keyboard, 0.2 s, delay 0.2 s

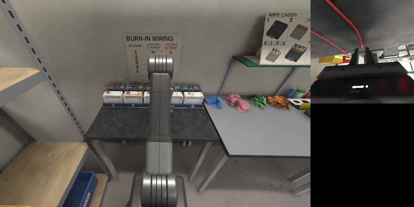R 51 589 551, -18 70 -69, 97 0 -25, 19. Base. Head 3 38. Camera 623, 0 62 79, 100 0 0

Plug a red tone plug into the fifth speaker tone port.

> a1 f4 s3
